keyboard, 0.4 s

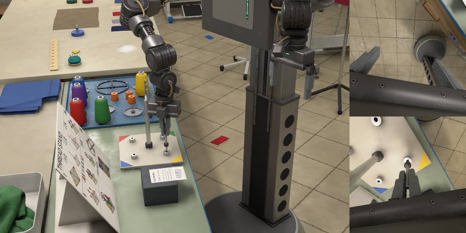R -62 869 1526, 0 100 0, 97 0 -26, 7. L 302 572 1232, 0 100 0, -61 0 79, 110. Base. Camera 984, -2 47 88, 100 3 0

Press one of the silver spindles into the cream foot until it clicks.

R> f9 s1 x7
